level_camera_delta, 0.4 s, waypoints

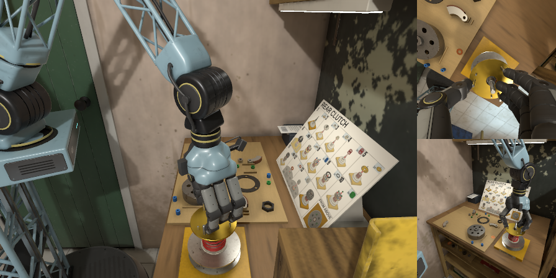R -10 410 445, 1 100 0, 51 0 -86, 48, tips 0 -42 175, 30 44 178, 0 30 176, -30 43 178. Camera 570, -2 46 89, 100 4 0

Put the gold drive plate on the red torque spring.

R501509501500500500485t500520495i500482496m500500500r500485498
